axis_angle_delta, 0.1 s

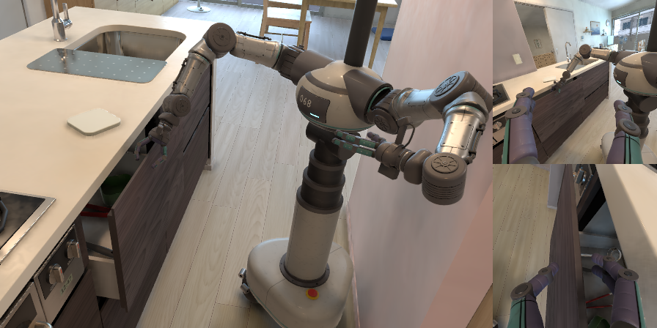R 512 -186 325, 70 28 -66, 65 -65 41, 36, tips 0 -24 96, 8 23 97, -8 23 97. L 311 293 584, 1 -100 -7, -97 1 -22, 83, tips 0 50 96, 8 -49 97, -8 -49 97. Camera 879 684 944, -53 -65 -55, -80 59 7

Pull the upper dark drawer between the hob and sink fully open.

right position: -0.4 0.3 0.1; rotation: 0.94 0.34 0.04 0.2; gripper: 2.2; thumb: 0.0 0.9 0.0; index: 0.0 -0.9 0.0; middle: 0.0 -0.9 0.0
left position: 0.0 0.0 0.0
